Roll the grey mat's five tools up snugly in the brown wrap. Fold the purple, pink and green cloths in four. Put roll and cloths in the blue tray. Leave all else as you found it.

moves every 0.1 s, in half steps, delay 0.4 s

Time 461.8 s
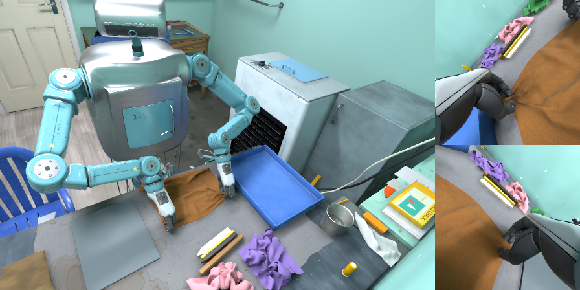C540 R473700380500600497556498417014t516537620i521563623m505570623e395635370 L525700417501600499453501588013t517461620i521438623m504429623e549649504

Rt500488502i500508501m500505501 Lt500511502i500492502m500496501
Rt500487502i500508501m500506501 Lt500512502i500491501m500495501
Rt499488502 Lt499512501i500492500
Rt499490501 Lt499511501i500494500m500497500
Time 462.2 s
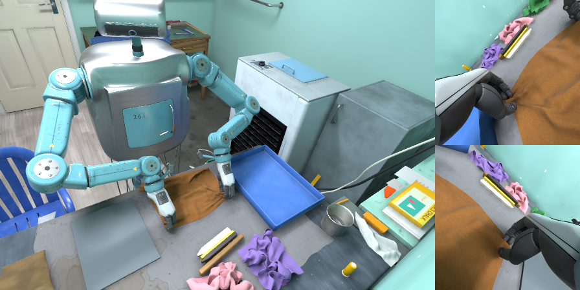C540 R473700380500600497556498417017t516534622i521564624m504567624e395635370 L525700417501600499453501588018t516467623i521436624m504432624e549649504

Rt499491501 Lt499510500i500496500m500497500
Rt500492500 Lt500509500i500499500
Rt500499500 Lt500501500i500504500m500503500
Rt501509499i500495499m500497499 Lt501491500m500502500
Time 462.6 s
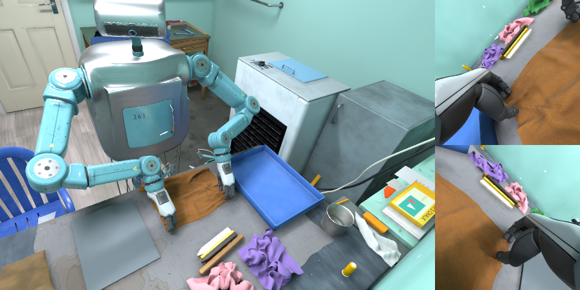C540 R473700380500600497556497417033t515524624i521572625m504573625e395635370 L525700417501600499453501588033t515475624i521427625m504428625e549649504

Rt502519496i500489498m500494498 Lt502480497i500510498m500505499
Rt503527492i500485496m500492497 Lt503472493i500514497m500507498
Rt502522493i500488496m500493498 Lt502476493i500514497m500508498
Rt501513496i500491498m500494499 Lt501486495i500510497m500508498
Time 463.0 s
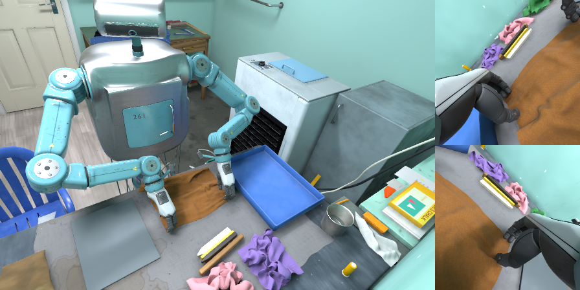C540 R473700380500600497556498417037t515521624i521573625m504573625e395635370 L525700417501600499453501588038t515480624i521427625m504427625e549649503

Rt500506499m500495500 Li500507498m500507499
Rt500507498i500493499m500496500 Lt501492498i499508498m500506500
Rt500506498m500496500 Lt500494498
Rt499502500i499495499m500498501 Lt500496499i500507498
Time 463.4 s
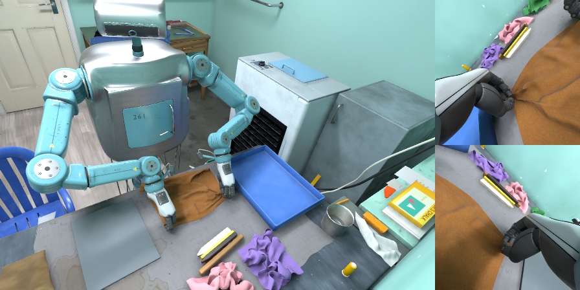C540 R473700380500600497556498417002t517545618i521559622m504564622e395635370 L525700417500600499453501588003t517455619i521440623m504435623e549649504

Rt499499502i499497500m500500502 Lt500500501i500504499m500502500
Rt499496502i500499500 Lt499503502i500502500m500501500
Rt499495502 Lt499504503i500500501m500500501
Rt499496502i500500501 Lt499505502
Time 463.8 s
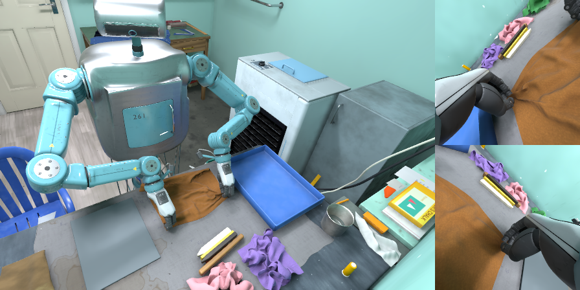C540 R473700380500600497556498417000t517545619i521558623m504559623e395635370 L525700417500600499453501588000t517455619i520440624m504440624e549649504

Rt500497502i500501501
Rt500497501m500501501
Rm500500501 Lt500502501i500499501
Lt500498500i500501500m500501500
Rt500496501i500501500m500501500 Lt500497500
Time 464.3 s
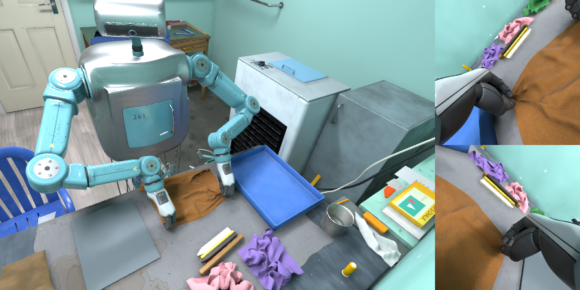C540 R473700380500600497556498417003t516540622i521558624m504559624e395635370 L525700417501600499453501588004t516459622i521441624m504440624e549649504

R500504500t500499501i500498501m500497500 Lt501489496i500506498m500504499
Rt501507498i500496499m500497499e504494497 Lt502480491i499513495m500507497
Rt502518493i499488495m500493497 Lt503476488i499517493m501509497
Rt503527487i499483492m500490496 Lt503476488m501508497
Rt503523489m500492497
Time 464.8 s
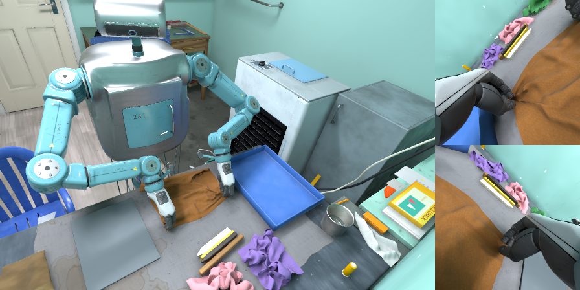C540 R473700380500600497556497417006t516538623i521559624m504559625e395635370 L525700417501600499453501588003t516459623i521442624m504441624e549649504

Lt503475487i499518492m500508496
Rt503524488i500483493
Rm501493497
R500502500t503524488i499482492
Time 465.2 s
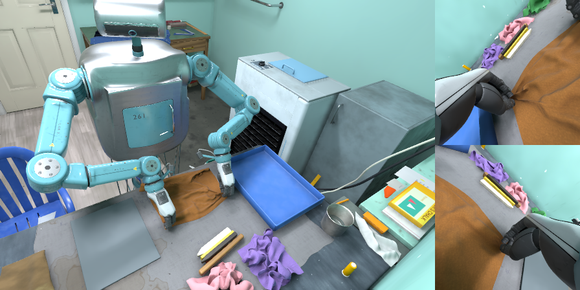C540 R473700380500600497556498417000t516543622i520556624m504554623e395634369 L525700417501600499453501588000t516458622i521442624m505443624e549649504

Rt502524488
Rt502524488m500493497
Ri493486494
Ri492487494m500492496
R500500500t502524488i493486494
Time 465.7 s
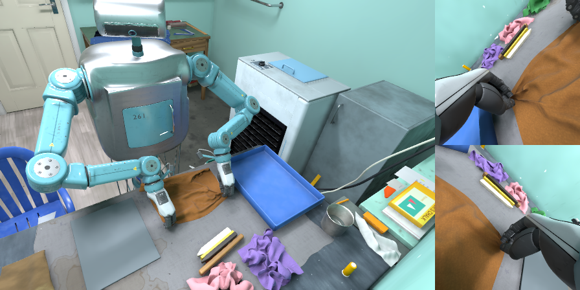C540 R473700380500600497556497417000t517544622i525554624m504553623e395634369 L525700417501600499453501588000t516457622i521442624m504443624e549649504

Ri495484493
Ri497483492
R498498499i499482491m502492496 L502498501
R497492501t505524487i502479490 L499492502
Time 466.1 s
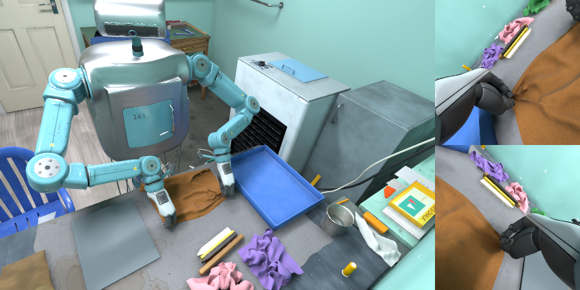C540 R473700380500600497556497417000t516545622i524553624m504553624e395634369 L525700417501600499453501588000t516457622i521442624m504443624e549649504

R499486502 L499484502
R500482504 L499482502
R497478505502500501500 L498478503502500501500
R496472507505500503500 L497472505505500503500
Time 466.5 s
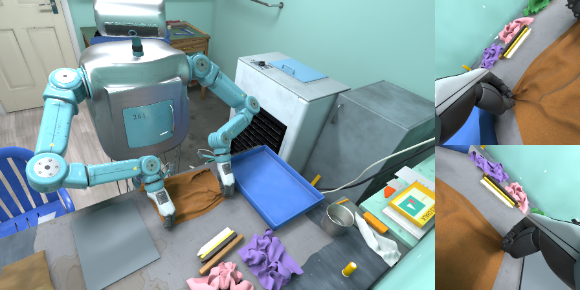C540 R473700380500600497556498417000t514546622i519556625m503553624e395634369 L525700417500600499453501588000t516457622i521442624m504443624e549649504

R496470507509500505500 L497470505507500504500
R495472509513500505500 L496472503509500505500
R496480507511500504500 L496480503509500505500
R498490503 L497490501505500503500
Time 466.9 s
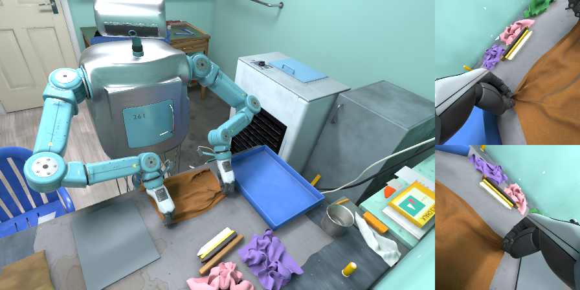C540 R472696381500600497556498417000t515545622i518556625m504553624e395633369 L525696418500600500453500588000t516457622i520442624m504443624e550648504

R500498500502500501500
hold
hold
hold
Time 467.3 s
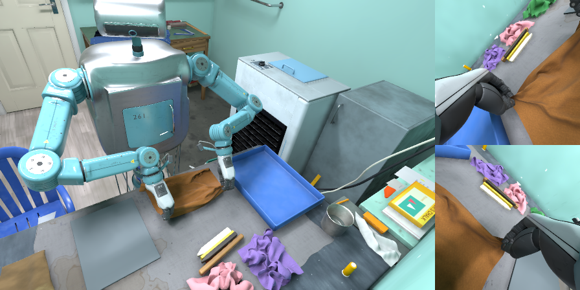C540 R471691383497600505556506417000t515546622i518556625m504553624e394630367 L524691419497600505453494588000t516457622i520442624m504443624e551646501

hold
R495482509505500503500 L497480505505500503500e509486492
R491460516510500506500 L491460511510500506500
R489446519513500510500e503466490 L491446516514500508500
R487442518515500511500e505462491 L490442517516500509500
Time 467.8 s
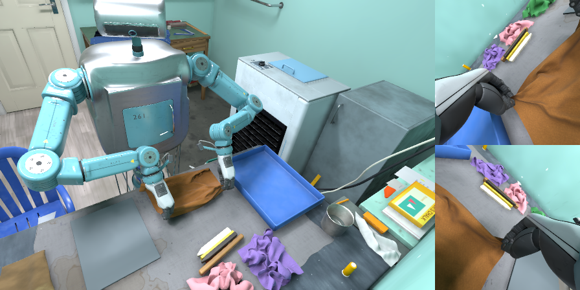C540 R471690383496600506556507417000t515546622i518556625m504553624e394629367 L524691419497600506453493588000t516457622i520442624m504443624e551646501

R488440521515500511500e505464491 L487438518516500509500
R486440522515500511500 L487440518517500507500
R486440524515500511500 L487440518515500506500
R487438523513500510500 L489440519514500508500m500508496e512466475
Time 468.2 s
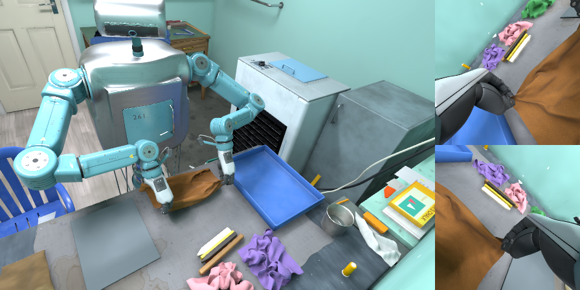C540 R470685385493599510556512418000t515546622i518556625m504553624e394625366 L522685420494599511453488588000t516457622i520442624m504443624e553643498

R487440523513500510500 L488440521514500508500e520448477
R486440522513500510500 L488440521514500508500e522436478
R485442523513500510500 L486440520514500508500e520434481
R485440523514500508500 L486440520514500508500e516434484
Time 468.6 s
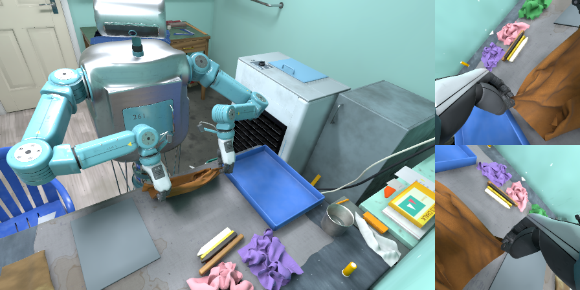C540 R466671391485596522554526420000t515546622i518556625m504553624e395619365 L519671425488597523455474585000t516458622i520442624m504444624e555638493

R485440523512500507500e505460498 L486442522514500508500e513432489
R485442523511500509500e503444499 L487442523512500507500e511432492
R485442526511500509500e504446500 L487440523512500507500e507432495
R485442526511500509500e501446503 L485442523512500507500e506432497
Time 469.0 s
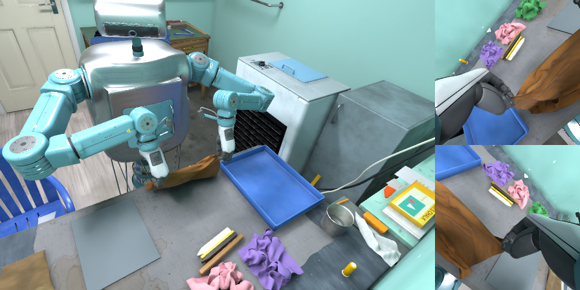C540 R463658396479593530552537423000t515546622i518556625m504553624e397612364 L517658430483593532456464582000t515458622i520442624m504444624e559626488

R484442525509500508500e500444504 L485442523510500506500e503434499
R485442523510500506500e499450506 L485442523510500506500e501436503
R487446523510500506500e496454507 L486444522510500506500e497440501
R487450518508500507500e495452509 L487450518509500505500e495446502
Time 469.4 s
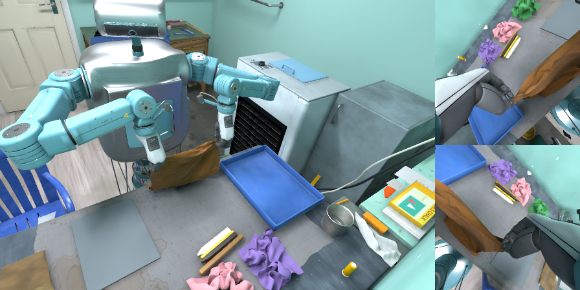C540 R460645401474589538550546426000t515546622i518556625m504553624e397602364 L514645435478589540458454579000t515458622i520442624m504444624e562612487

R489454515506500506500e498460508 L491456516507500504500e494454503
R492456514507500504500e501472507 L492458514507500504500e494456503
R493460512507500504500e501480507 L493460512505500503500e496466503
R494464510505500503500e498472508 L494464510505500503500e494470503
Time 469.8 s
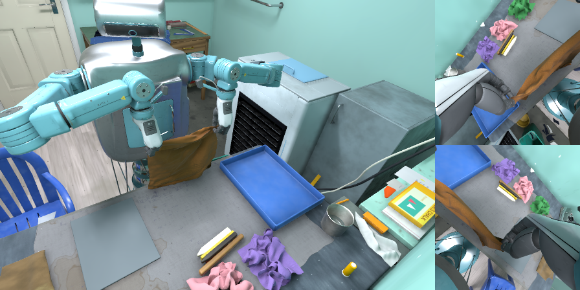C540 R456633407471585544548553430000t515546622i518556625m504553624e397591365 L510633440475585547460447575000t515458622i520442624m504444624e562598487

R496478507e497478505 L497478505e495480504
L499492502e497492498
hold
hold
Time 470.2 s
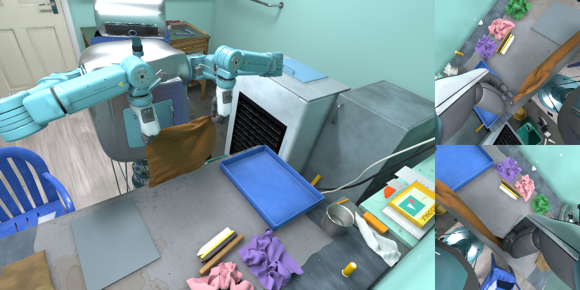C540 R454623410468582548546558432000t515546622i518556625m504553624e397584366 L508623444473582551462442572000t515458622i520443624m504444624e561589488

hold
hold
hold
hold
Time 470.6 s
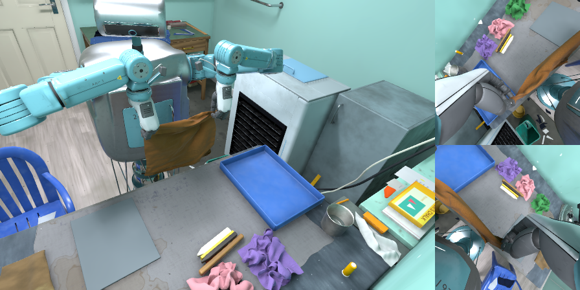C540 R454621411467581549545559433000t515546622i518556625m504553624e396582367 L508621445472581552462441571000t515458622i520443624m504444624e560587488

hold
hold
hold
hold
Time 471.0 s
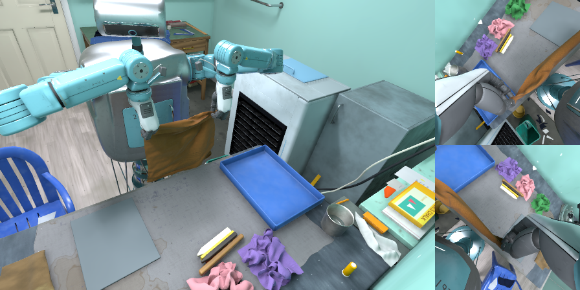C540 R454621411467581549545559433000t515546622i518556625m504553624e396582367 L508621445472581552462441571000t515458622i520443624m504444624e560587488

hold
hold
hold
hold
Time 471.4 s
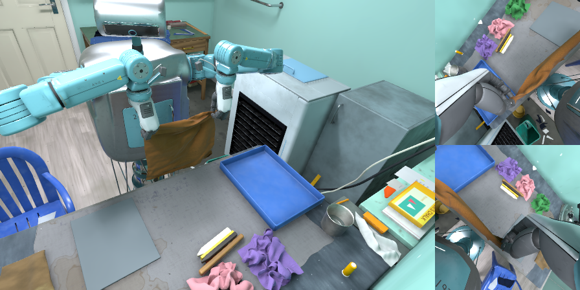C540 R454621411467581549545559433000t515546622i518556625m504553624e396582367 L508621445472581552462441571000t515458622i520443624m504444624e560587488

hold
hold
hold
hold
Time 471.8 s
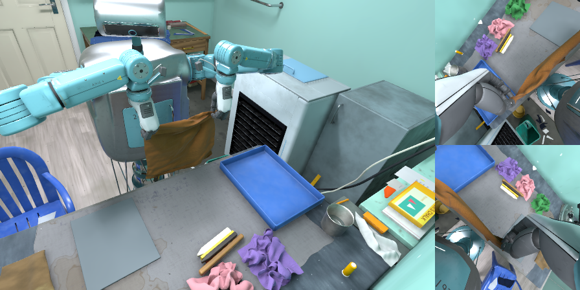C540 R454621411467581549545559433000t515546622i518556625m504553624e396582367 L508621445472581552462441571000t515458622i520443624m504444624e560587488

hold
hold
hold
hold
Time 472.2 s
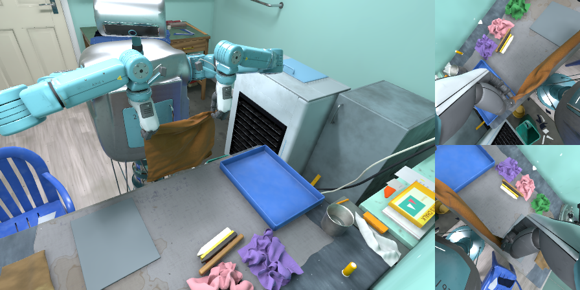C540 R454621411467581549545559433000t515546622i518556625m504553624e396582367 L508621445472581552462441571000t515458622i520443624m504444624e560587488

hold
hold
hold
hold
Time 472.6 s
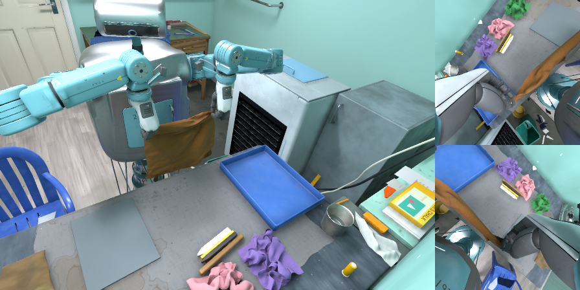C540 R454621411467581549545559433000t515546622i518556625m504553624e396582367 L508621445472581552462441571000t515458622i520443624m504444624e560587488

hold
hold
hold
hold
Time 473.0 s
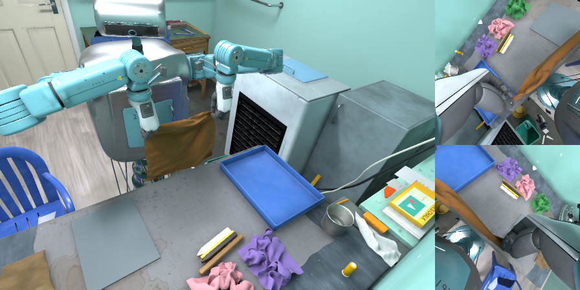C540 R454621411467581549545559433000t515546622i518556625m504553624e396582367 L508621445472581552462441571000t515458622i520443624m504444624e560587488

hold
hold
hold
hold
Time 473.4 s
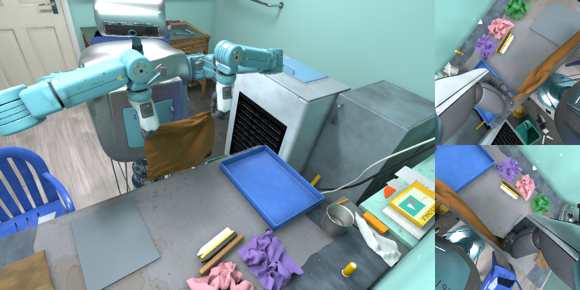C540 R454621411467581549545559433000t515546622i518556625m504553624e396582367 L508621445472581552462441571000t515458622i520443624m504444624e560587488

hold
hold
hold
hold
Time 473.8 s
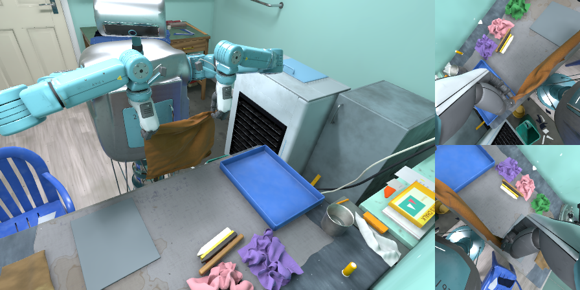C540 R454621411467581549545559433000t515546622i518556625m504553624e396582367 L508621445472581552462441571000t515458622i520443624m504444624e560587488

hold
R488506516505500503500 L488504516505500503500
R479512534509500508500 L479512534509500505500
R474520543509500508500 L474520543510500506500
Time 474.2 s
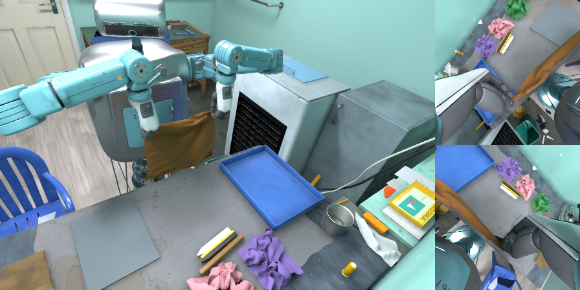C540 R454621411467581549545559433000t515546622i518556625m504553624e396582367 L508621445472581552462441571000t515458622i520443624m504444624e560587488

R475526541510500506500 L475526541510500506500
R479532534509500505500 L479532534509500505500m501508497
R484536525507500504500 L483536527507500504500
R489538519 L487538518
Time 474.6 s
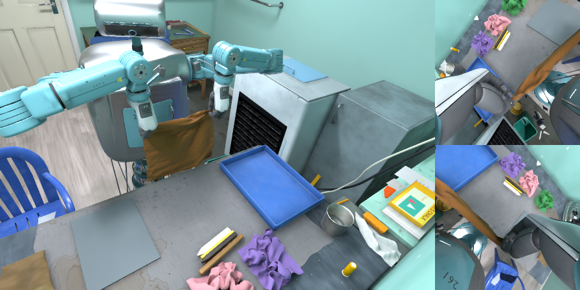C540 R451622415465578552543563435000t515546622i518556625m504553624e396582367 L505622449470578555463438569000t515458622i520443624m504444624e561587489

R492540514503500502500 L492540514503500502500t503474487
R496538507 L496538507i499518492
R499536502 L499536502500500500500
R501534498498500499500 L501534498t504474487
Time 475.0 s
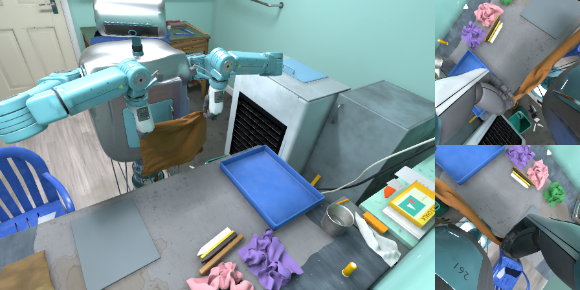C540 R446629422463574556542567439000t515546622i518556625m504553624e397586366 L500629456468574559465433565000t516458622i520443624m504444624e561590491

R501534498 L501534498
R501534498 L501534498498500499500
R503532495498500499500 L503532495497500498500
R510528483493500496500 L512528484493500496500
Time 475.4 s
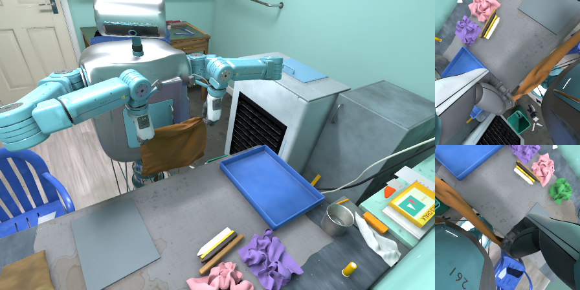C540 R446637424462573557541568440000t515546622i518556625m504553624e397590365 L500637457468573560466432565000t514458622i517443624m504444625e562594491

R518522469488500493500 L519522470490500494500
R526516457485500489500 L526516457484500491500e502500501
R533512450484500488500 L531512449483500490500
R535514446482500487500e496494500 L534512448481500489500
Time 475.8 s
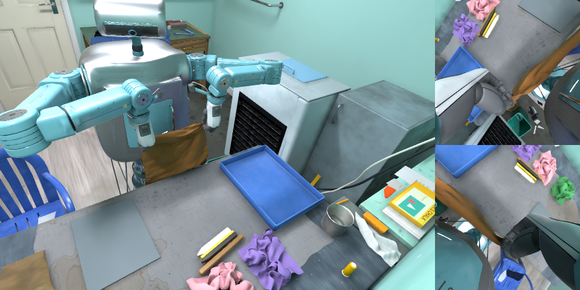C540 R446643423462574556541568439000t515546622i518556625m504553624e397594364 L500643457468574559465433565000t514458622i517443624m504444625e563598491

R532518447482500487500 L534518448481500489500
R531522449482500487500 L533524450480500491500
R530528450482500487500 L530528450480500491500
R531532453482500487500 L528532454479500488500
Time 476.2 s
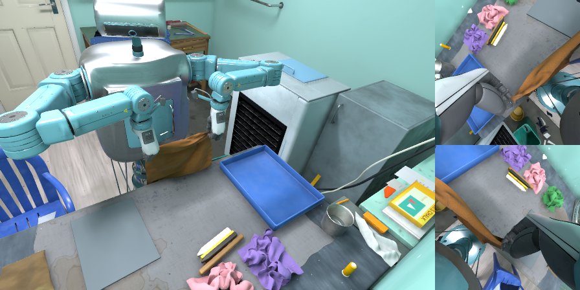C540 R452648413468582547546557432000t515546622i518556625m504553624e397596364 L506648447473582550461443572000t514458622i517443624m504444625e563599491

R528534454482502487500 L527534456479500488500
R527536456480500486500 L527538456479500488500
R526540457480500486500 L529538457479500488500i503519492
R525542459480500486500 L527542460479500488500
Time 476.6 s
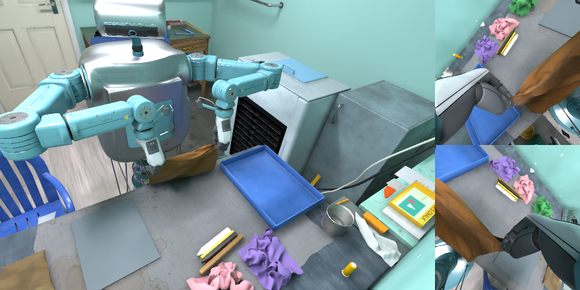C540 R459653402476590536551543425000t515545622i518556625m504553624e396596364 L513653435479590538458456580000t514458622i517442624m504444625e563602491

R526542462481500485500 L525544459478500490500
R523546463481500485500 L524544461478500490500m501509495e499520502
R523546463480500486500e506522501 L523544463479500488500
R523544463480500486500 L522544464479500488500
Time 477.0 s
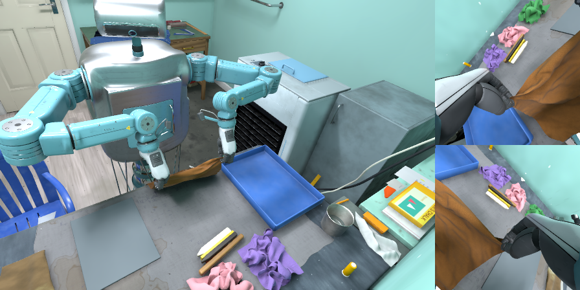C540 R465662392484596523554528420000t515545622i518556625m504553624e396600364 L519661426487596525455472585000t514457622i518442624m504444625e563606491

R522540464482500487500 L521542466480498491500
R521540466484500488500 L522540469482500492500
R521538466484500488500 L520538468483500490500
R520538468484500488500 L519538470483500490500
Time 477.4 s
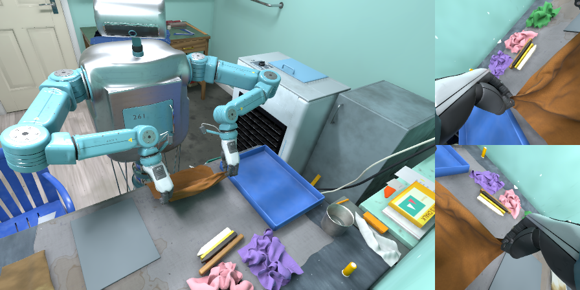C540 R471671383494599509556511418000t515545622i518556625m504553624e397606364 L525671417495599510454489588000t515457622i518442624m504444624e563611491

R520538468484500488500 L518538471483500490500
R520534468485500489500e509522505 L517534473484500491500
R518532471487500490500e509518505 L516530475485500494500
R515526474489500491500 L515526477487500495500
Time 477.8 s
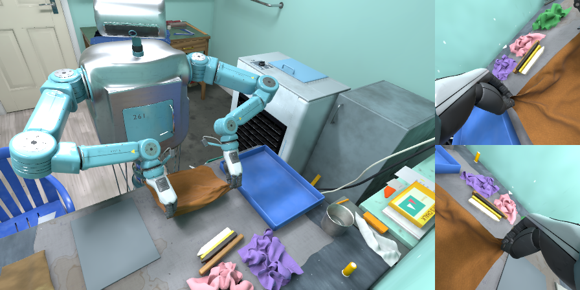C540 R476679375502600497556496417000t515545622i518556625m504553624e398612364 L529680409502600497453504588000t515457622i518442624m504444624e562617490

R513522477491500492500 L514522480488500493500
R514518478490502494500 L511520481490498494500
R514518480491502495500 L510518483491500495500
R508512486495500497500 L508510491495500497500
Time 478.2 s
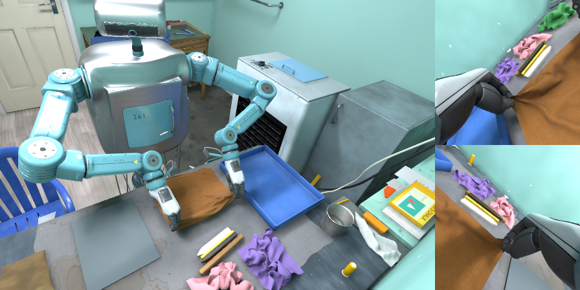C540 R480686369508599488556485418000t515545622i518556625m504553624e400617365 L533686404507599487454515588000t515457622i518442625m504444624e560623489

hold
L500500500
hold
hold
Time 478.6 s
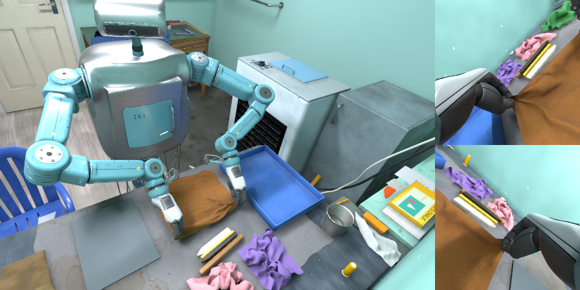C540 R483690364513597481554477419000t515545622i518556625m504553624e401621366 L536690399511597479455523586000t515457622i518442625m504444624e559627489

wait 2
R500508500502500501500 L500508500503500502500
R498518499505500503500 L502518501507500504500
R497522501509500505500 L501522503509500505500
R497520501510500506500 L501522503509500505500e499496490
R498518499509500505500 L501518503509500505500
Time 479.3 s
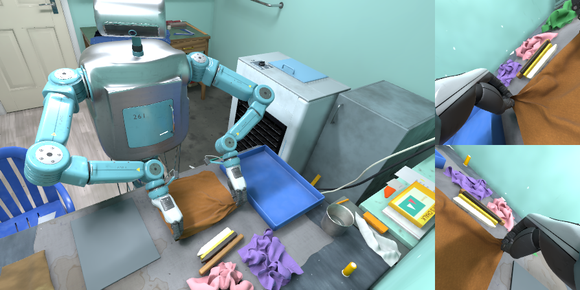C540 R483691364513597480554476419000t515545622i518556625m504553624e401621366 L536691399511597479454524586000t515457622i518442625m504444624e559627489

R499518502509500505500 L502516501509500505500
R499516502509500508500 L500516500510500506500
R499514502509500508500e507494499 L500514500510500506500
R498512499509500508500e507492499 L499512502510500506500
